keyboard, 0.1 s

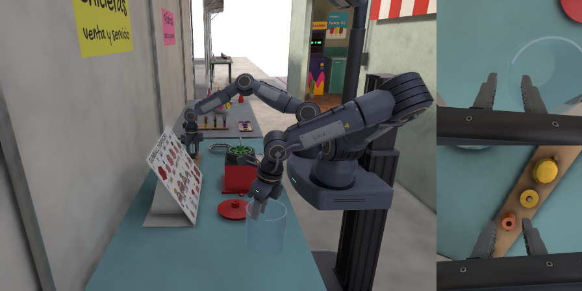R -146 588 1473, 0 100 0, 82 0 57, 35. L 110 488 758, -17 98 13, 58 -1 82, 33. Base. Camera 641, -1 34 94, 100 2 0

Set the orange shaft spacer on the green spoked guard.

R> f3
